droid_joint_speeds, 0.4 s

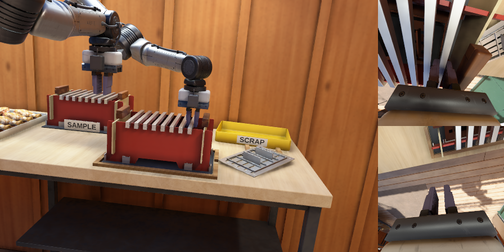R joints 54 33 -86 122 56 -92 -3, 356 -91 1080, 0 0 -100, 100 0 0, 16. L joints 47 1 -50 49 35 -84 125, 603 45 979, 0 0 -100, 100 0 0, 11. Torso joints 592. Base. Camera 681 -945 1219, -9 97 -25, 99 11 7

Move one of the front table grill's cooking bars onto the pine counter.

[0.00, -0.55, -0.03, -0.61, -0.05, 0.05, -0.05, 0.83, -0.02, 0.34, 0.05, 0.69, 0.14, -0.43, 0.12, 0.94, -0.002, 0.000, 0.000, 0.000]
